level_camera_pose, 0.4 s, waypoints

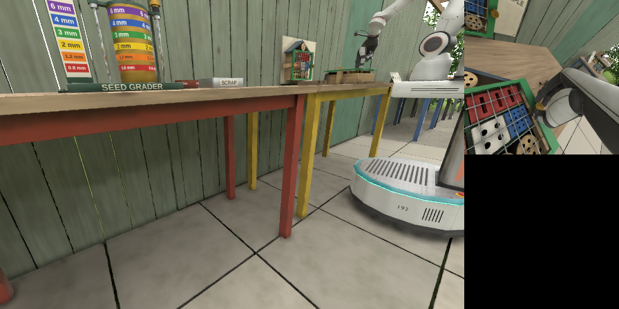R 950 -109 1567, 0 100 3, 32 -3 95, 18, tips 22 47 177, 34 85 178, 9 86 178, -14 57 92, -30 56 82. Base. Camera 807, -1 33 94, 100 2 0
R737473642500600503532497595018t500500500i500500500m500500500r500500500l500500500 B500500500

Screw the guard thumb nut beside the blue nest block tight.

R737473642502600503578497562002t502520494i498492498m499491496r500500494l501502495
